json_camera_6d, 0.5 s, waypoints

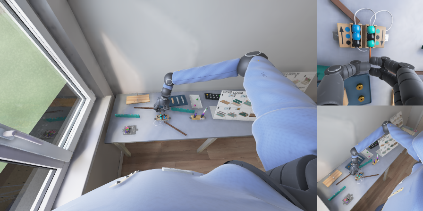R 16 47 990, -17 60 78, -99 -8 -15, 0, tips 0 -10 158, 15 8 160, -15 7 160. Camera 844, 0 -61 -79
{"arm": {"position": [0.016, 0.047, 0.990], "rotation": [0.024, 0.792, -0.610, -0.986, -0.083, -0.147], "gripper": 0.000, "thumb": [0.000, -0.010, 0.158], "index": [0.015, 0.008, 0.160], "middle": [-0.015, 0.007, 0.160]}}

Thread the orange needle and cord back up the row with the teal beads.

{"arm": {"position": [-0.006, -0.002, 1.019], "rotation": [0.115, 0.812, -0.572, -0.981, 0.003, -0.193], "gripper": 0.000, "thumb": [0.000, -0.007, 0.157], "index": [0.015, 0.006, 0.159], "middle": [-0.015, 0.005, 0.159]}}
